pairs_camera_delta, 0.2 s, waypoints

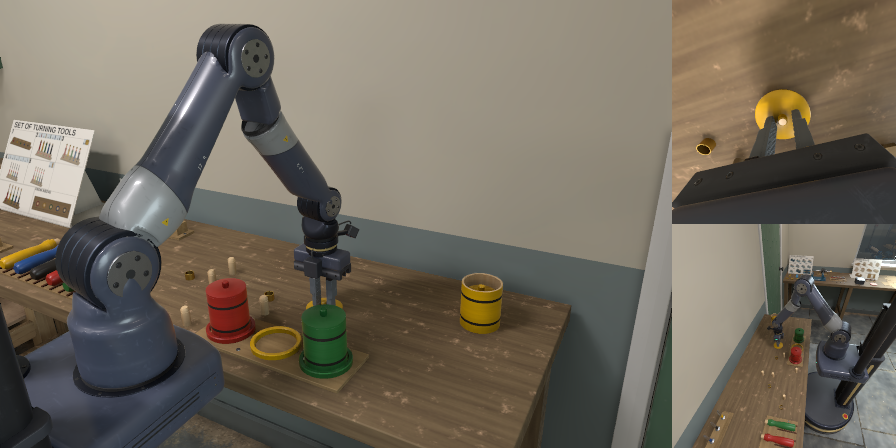R -25 164 1194, 3 92 38, 86 17 -49, 25. Base. Camera 1432, -4 -92 -38

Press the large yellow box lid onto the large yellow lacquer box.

position x=+0 y=-1 z=+0 rotation rx=-0.1 ry=+0.0 rz=+0.0 grip=-25 | base forward=+0 left=+0 turn_left=+0.0
